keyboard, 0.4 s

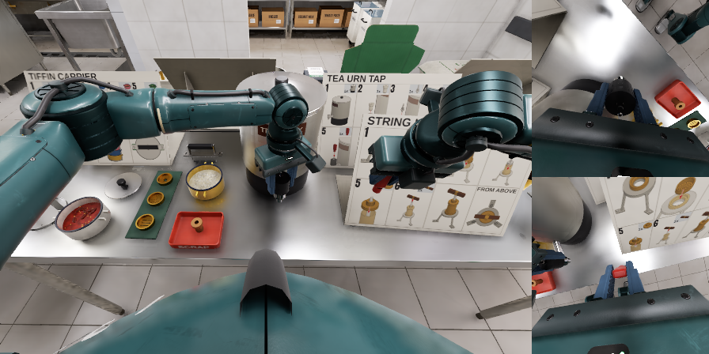R 223 319 283, 3 92 38, 100 0 -7, 21. L 36 413 347, 0 100 0, -89 0 -45, 41. Base. Head 0 48. Camera 560, 0 74 67, 100 0 0

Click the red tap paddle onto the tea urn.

R> x12 L> d1 e32 x9
